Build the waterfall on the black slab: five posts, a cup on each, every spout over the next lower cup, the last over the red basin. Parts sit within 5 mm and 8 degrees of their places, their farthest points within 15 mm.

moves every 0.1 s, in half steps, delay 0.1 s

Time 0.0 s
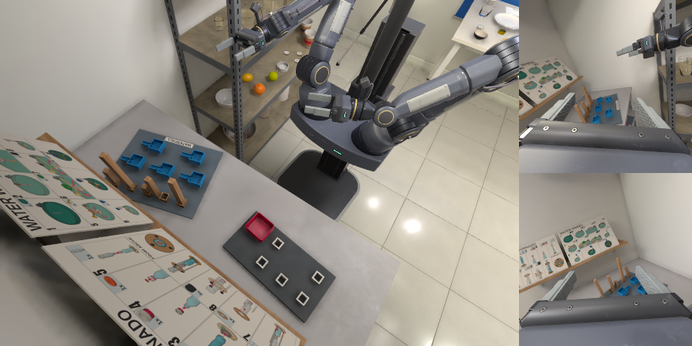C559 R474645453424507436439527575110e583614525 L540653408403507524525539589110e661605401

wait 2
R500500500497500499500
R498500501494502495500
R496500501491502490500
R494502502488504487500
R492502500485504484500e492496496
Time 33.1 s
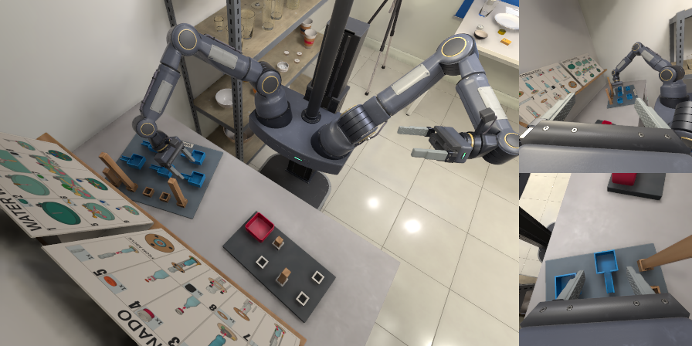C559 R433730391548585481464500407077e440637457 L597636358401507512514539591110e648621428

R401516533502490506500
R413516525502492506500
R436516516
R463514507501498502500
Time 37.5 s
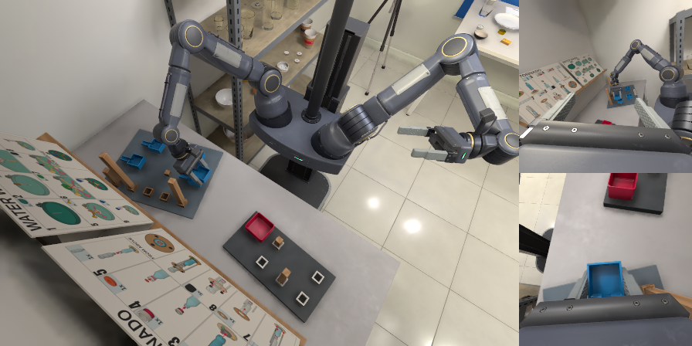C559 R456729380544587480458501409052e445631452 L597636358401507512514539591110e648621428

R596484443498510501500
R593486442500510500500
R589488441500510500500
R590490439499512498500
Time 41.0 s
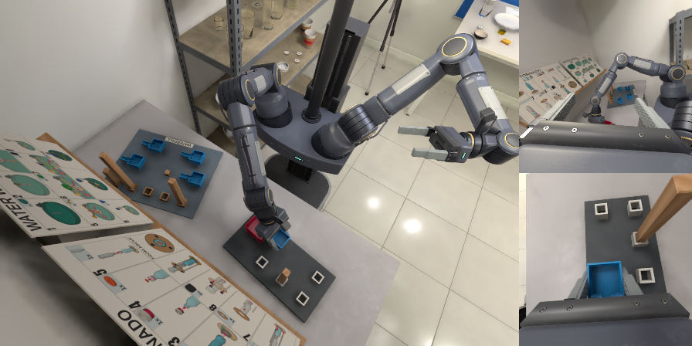C559 R526736320537587468435500424052e485641401 L597636359401507512514539591110e648621428

R499502504
R499500504
hold
hold
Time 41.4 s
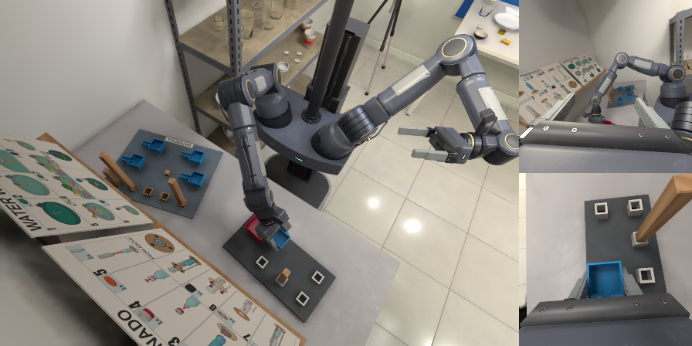C559 R526736320537587468435500424052e486641401 L597636358401507512514539591110e648621428

hold
R499494503
R497478503
R495460506
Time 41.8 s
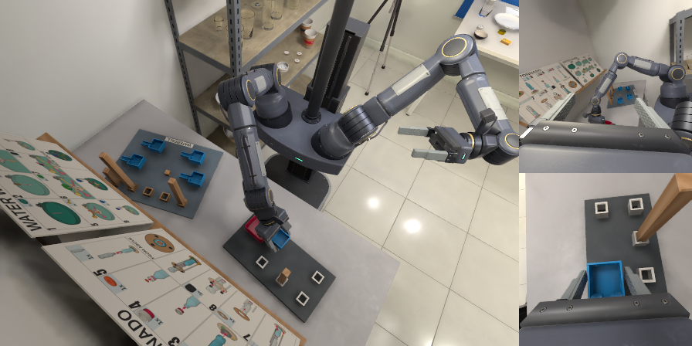C559 R526736321537588469435500424068e486641401 L597636358401507512514539591110e648621428

R494448508
R490444509
R484454515
R475470527501502502468
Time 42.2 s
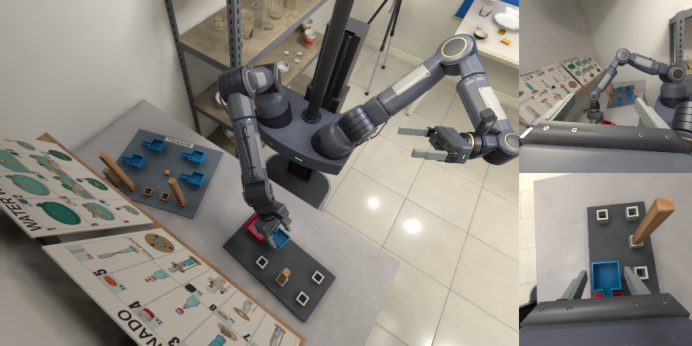C559 R525726321537588469435500424068e486635405 L597636358401507512514539591110e648621428

R453482544503506503500
R432484557504512505500
R420490565503516503500e462464554
R412492567503518503500e459466557
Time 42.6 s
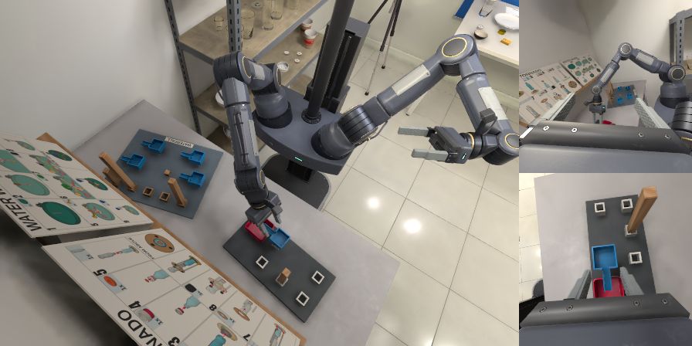C559 R516722329533589468432500427046e482628413 L597636358401507512514539591110e648621428

R407494566503518503500e461470558
R407496564503518503500
R406498562503520501500
R404496563502520499500
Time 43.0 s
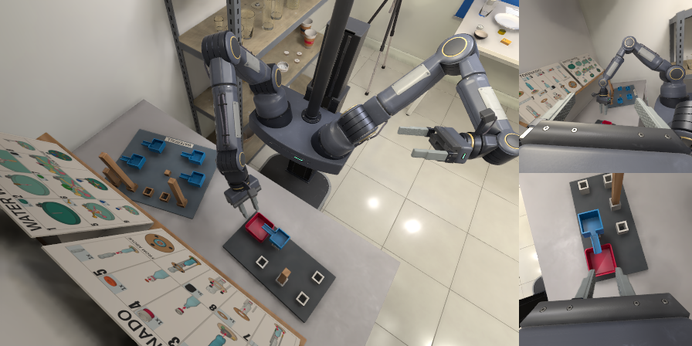C559 R497720343527590466423500437036e474621425 L597636358401507512514539591110e648621428

R404496561502520499500
R403496559500522500500
R403498557500522500500
R400498556500522500500
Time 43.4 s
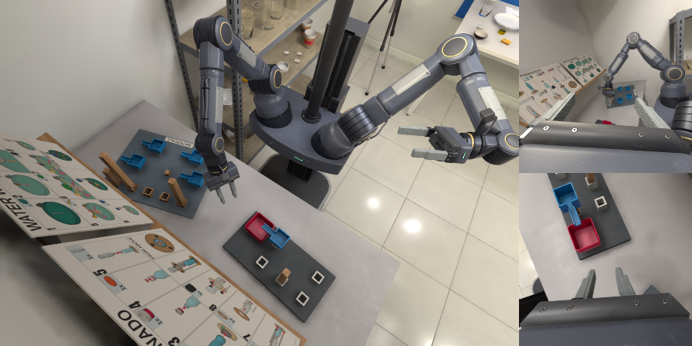C559 R477720355522590463414500449036e468618437 L597636358401507512514539591110e648621428

R403498553498520501500
R401500554497522499500e472502551
R399500552497522499500
R396498551496522499500
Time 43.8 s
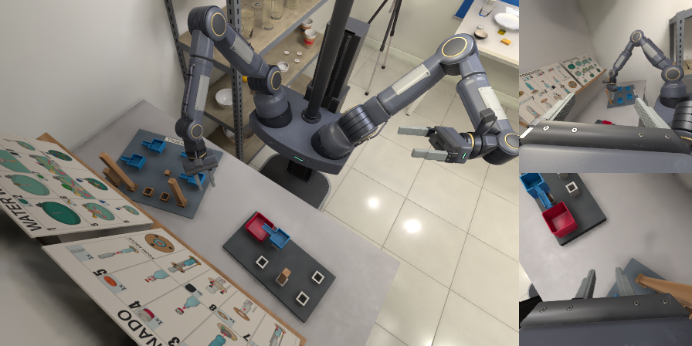C559 R456720366516590459407500464036e462617448 L597636358401507512514539591110e648621428

R398498548494522500500
R397500546494522500500
R397500545494522500500
R394500543493522498500
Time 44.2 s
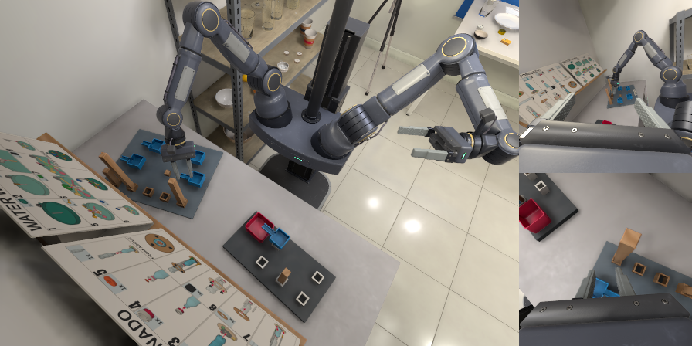C559 R434720376510588453402500479036e457618456 L597636358401507512514539591110e648621428

R395500541491522499500
R396502536492522500500e468526525
R395500534492522500500
R393500533490520501500
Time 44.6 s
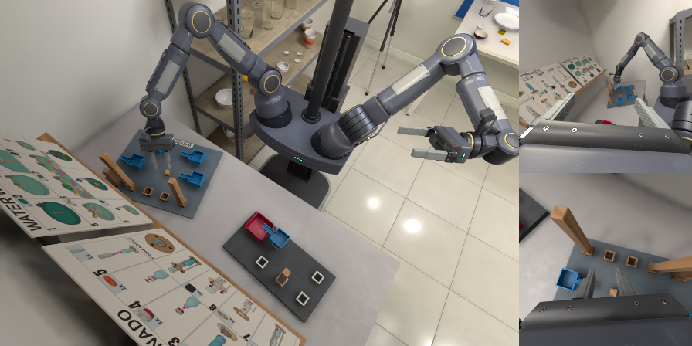C559 R412720384503585448400500495036e451623462 L597636358401507512514539591110e648621428

R392502529488520502500
R388502524488520502500
R390502517488520502500
R386504512488520502500
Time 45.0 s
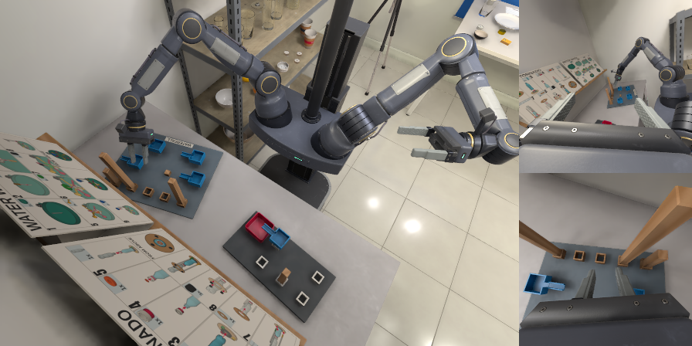C559 R389721390495581441400500510036e444630465 L597636358401507512514539591110e648621428

R396506501489518504500
R406508494489516504500
R431508486490512503500
R459508483492508502500
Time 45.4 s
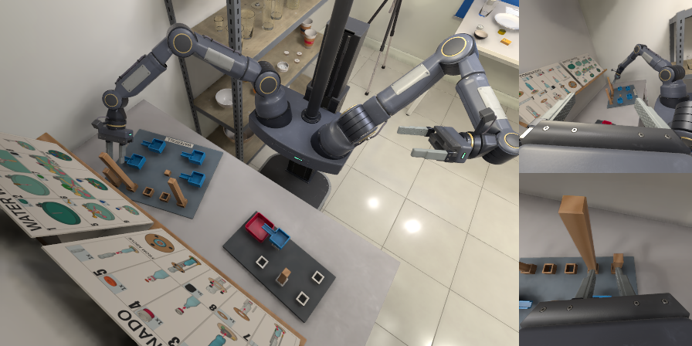C559 R366722391486576436403500522036e436642463 L597636358401507512514539591110e648621428

R484504488
hold
hold
R503496501
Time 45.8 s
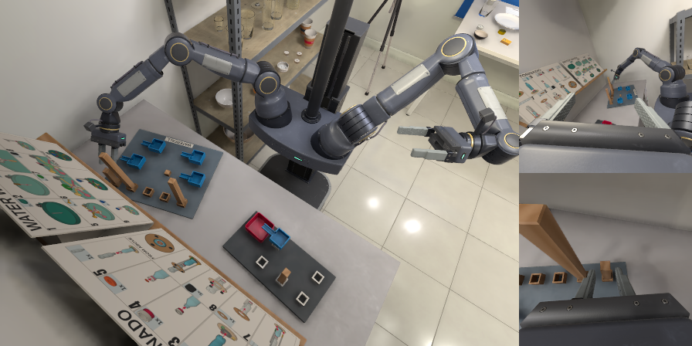C559 R361724388483573434403500526036e433647461 L597636358401507512514539591110e648621428

hold
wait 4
R500510492
R497526482
R496538474
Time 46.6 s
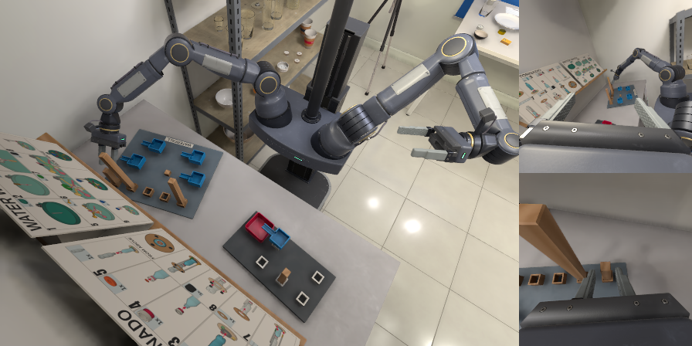C559 R361725387483573434403500526036e433648460 L597636359401507512514539591110e648621428

R494540475501502502500
R495534476
R495528483
R497514490
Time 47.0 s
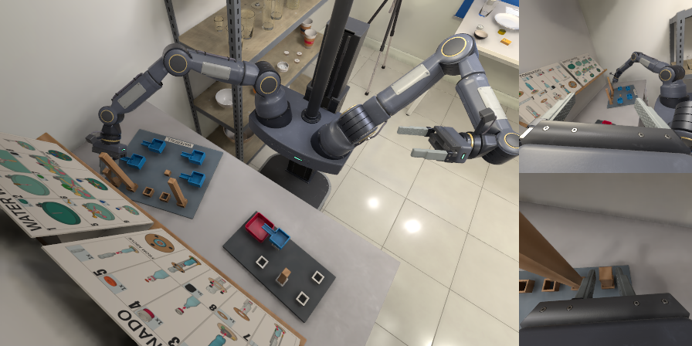C559 R359733382482573435404500526036e431655456 L597636358401507512514539591110e648621428

hold
hold
R503498501500500500464
hold
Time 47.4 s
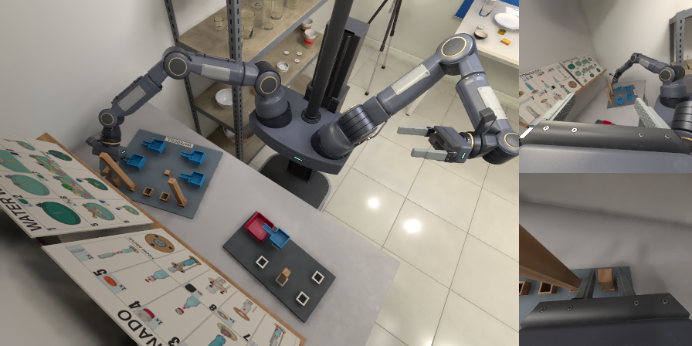C559 R359734381482573435404499526036e431657455 L597636358401507512514539591110e648621428

hold
hold
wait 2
R501494502
R501478502
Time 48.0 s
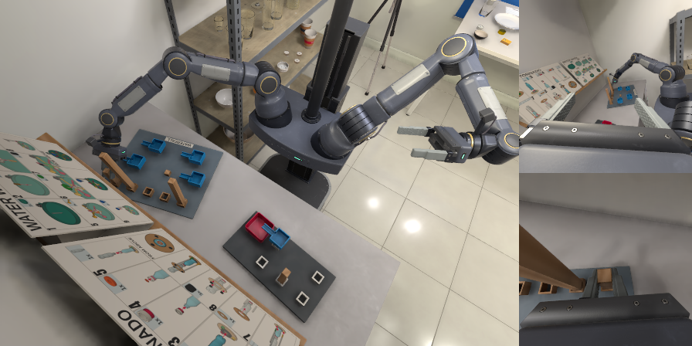C559 R359734381482574435404500526021e431657454 L597636358401507512514539591110e648621428

R501462502
R504456505
R510462514
R525460532500496500500
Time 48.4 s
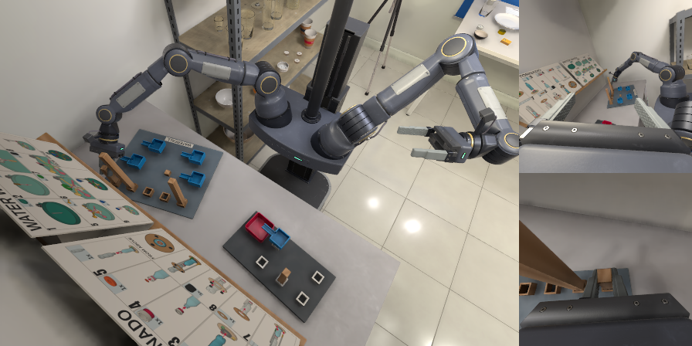C559 R359729381482573435404500526021e432653455 L597636358401507512514539591110e648621428

R544456547500490500500
R570452550498486501500e528432565
R590454541499484498500
R606460526499482498500
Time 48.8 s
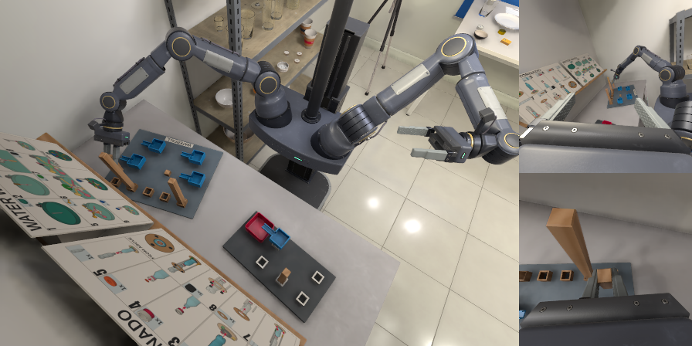C559 R368720389485573434402499521021e436641464 L597636358401507512514539591110e648621428

R614466509500480500500
R615474492500478500500
R614478482499478498500
R615482473499478498500
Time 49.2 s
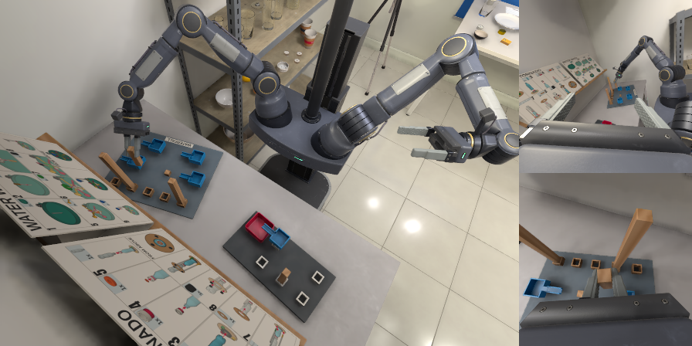C559 R390713392494573432400499508021e446628472 L597636359401507512514539591110e648621428

R613486467500478500500
R609490460500478500500
R610492456502478499500
R605494453500478500500e511490488
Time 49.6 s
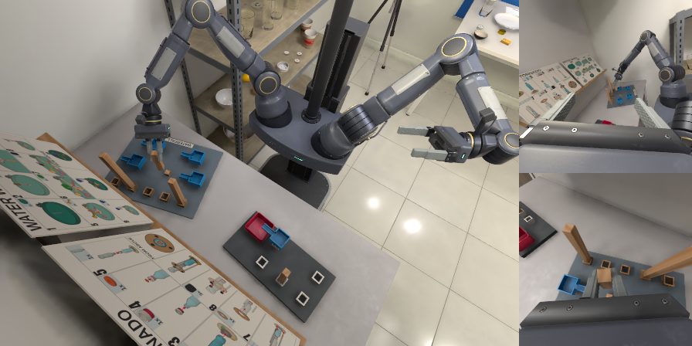C559 R414710385505573432400499492021e452621473 L597636358401507512514539591110e648621428

R604494449499478498500e505496484
R601498446499478498500e503498476
R599500442500478500500e500500466
R597502441500478500500
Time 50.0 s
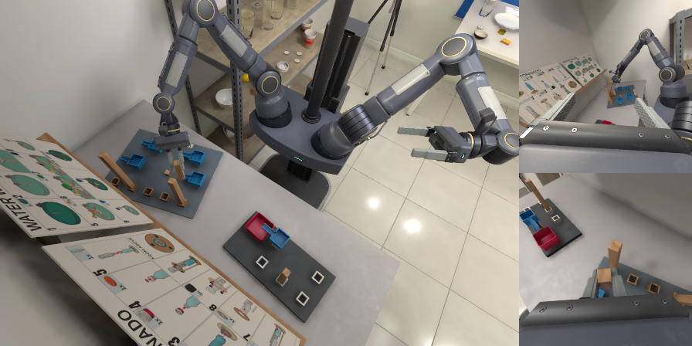C559 R436709374516573434403500476021e454620469 L597636358401507512514539591110e648621428

R598502438500478500500
R594504438500478500500
R593504436500478500500
R588506433500478500500
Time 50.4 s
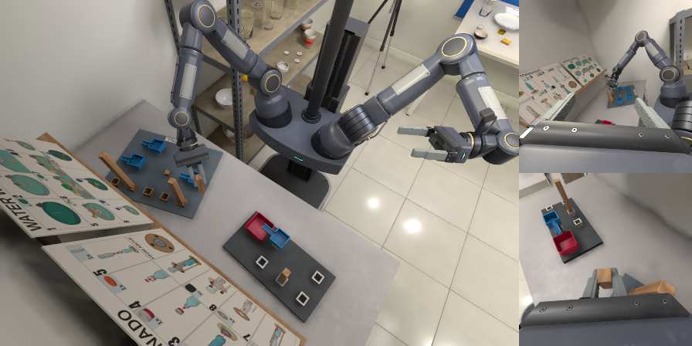C559 R456710361526574438408500461021e454620459 L597636358401507512514539591110e648621428

R588508431500478500500
R589508429497478499500
R585508430497480499500
R582510427498480501500
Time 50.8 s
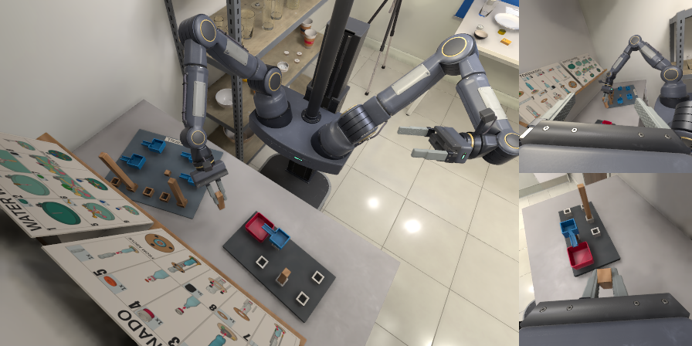C559 R475712346536573443416500446021e456624443 L597636358401507512514539591110e648621428

R581514423500480500500e520534416
R580516421500480500500e524540415
R574516423500482500500e529544418
R574516421498482501500
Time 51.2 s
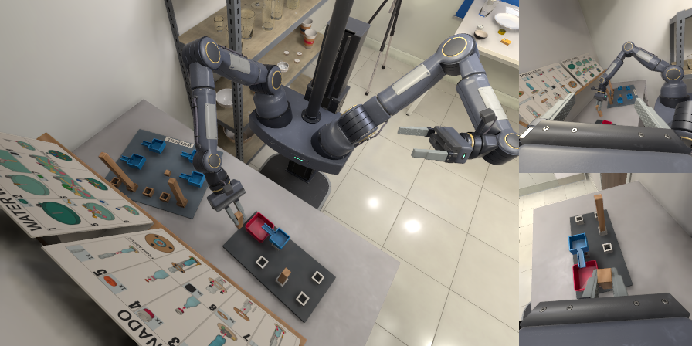C559 R492715329545573449425500434021e460631426 L597636358401507512514539591110e648621428

R571518417498484501500
R561522420498486501500
R549524428500490500500
R533522446
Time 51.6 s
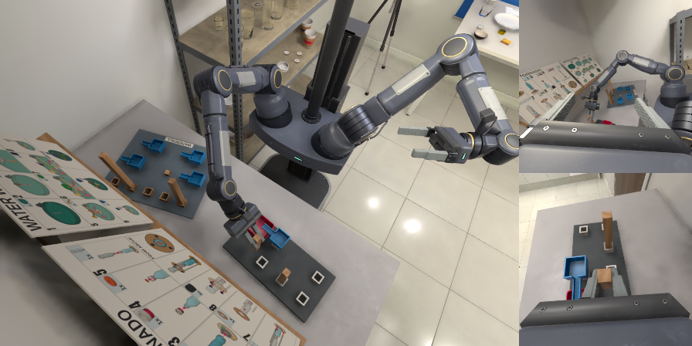C559 R507720312550574455433500426021e469642408 L597636358401507512514539591110e648621428

R518516465
R508506485497500499500
hold
hold
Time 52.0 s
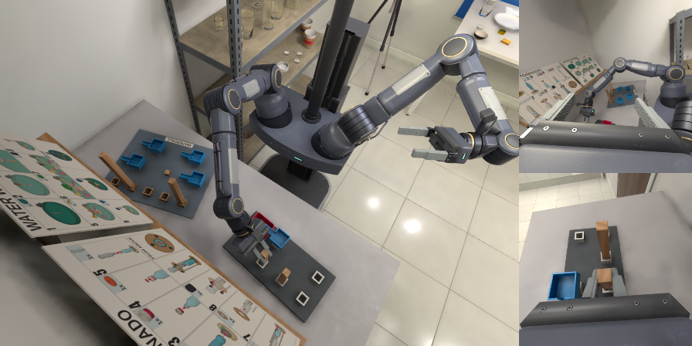C559 R513724303552574456435500424021e475650401 L597636358401507512514539591110e648621429

R499498503
R499500503
R497506503
R495512506500502500500
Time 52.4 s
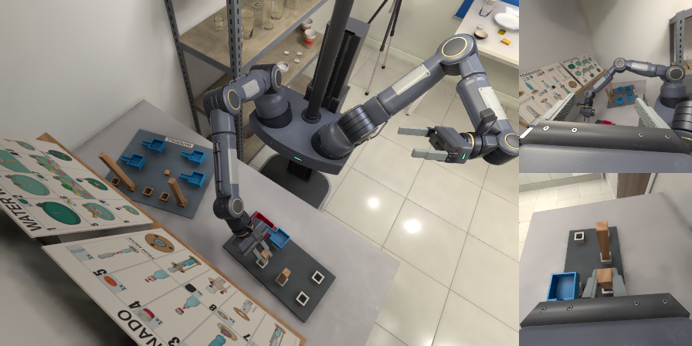C559 R513724303552573456435500424021e475650401 L597636358401507512514539591110e648621429

R497516505
R499516503
R499518503
R499520503
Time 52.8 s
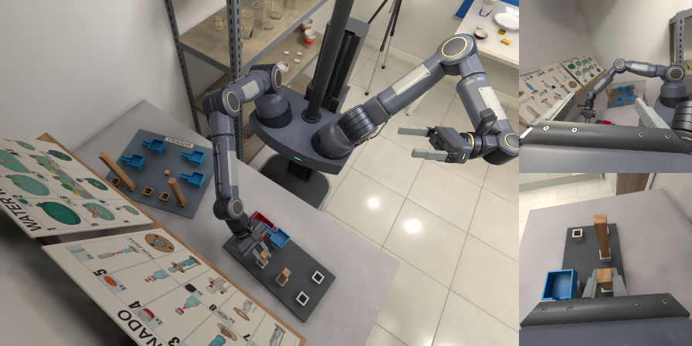C559 R512728303551573455434500425021e474651400 L597636358401507512514539591110e648621428

R501526502
R501530502
R501534502
R501532502
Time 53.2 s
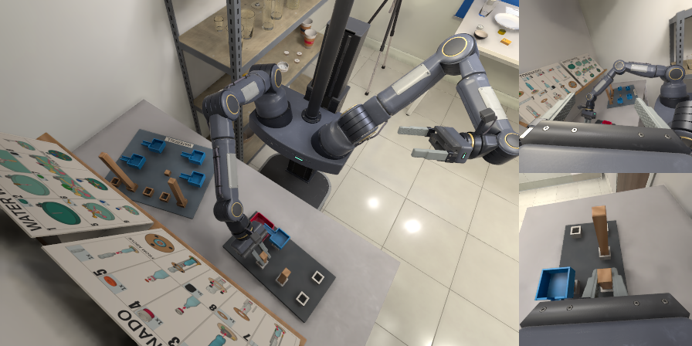C559 R512731303551573455434500425021e474654399 L597636358401507512514539591110e648621428

R499524503
hold
hold
R499510504
R499502503503500501518
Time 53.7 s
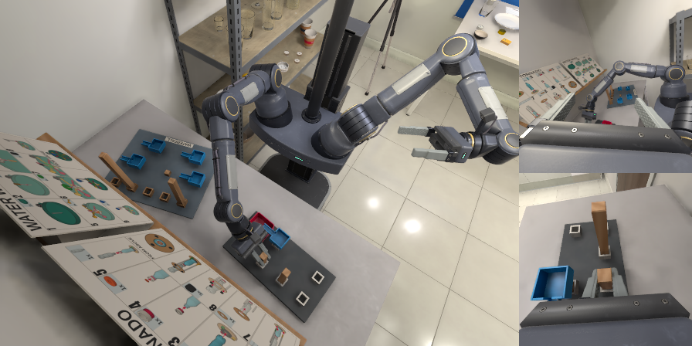C559 R512733303552572455434500424021e473655399 L597636359401507512514539591110e648621428

hold
R499500503
hold
R499494504
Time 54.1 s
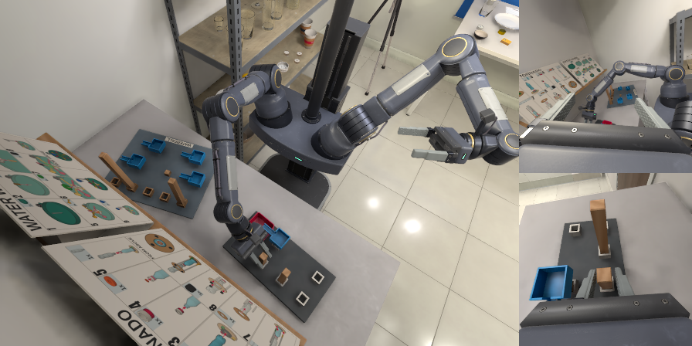C559 R512733303552573455434500424039e473655399 L597636358401507512514539591110e648621428

R491482511
R483466518
R472450525
R470444530
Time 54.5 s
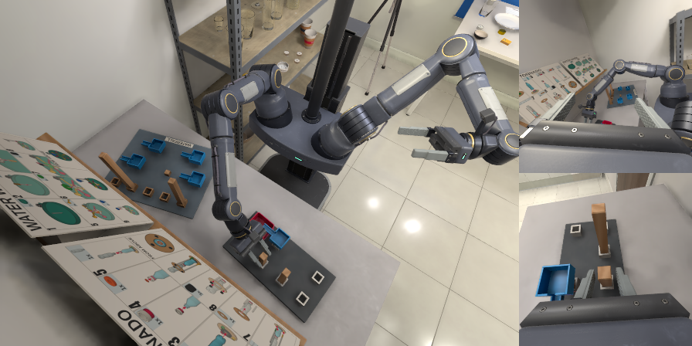C559 R510730305551573455434500425039e472652401 L597636358401507512514539591110e648621428

R469446537500498500500
R470452545500496500538
R459456563501494502500e464458553
R449458579503494501500e457458565
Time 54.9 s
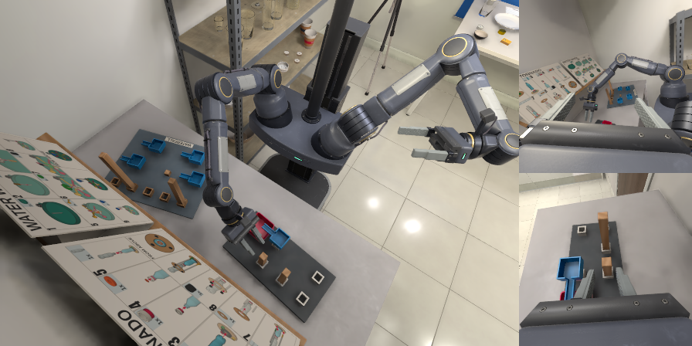C559 R504719312552573456435500424039e468643409 L597636358401507512514539591110e648621428

R441464587503494501500
R439472588503492501500
R434476590501492502500
R432482590501490502500
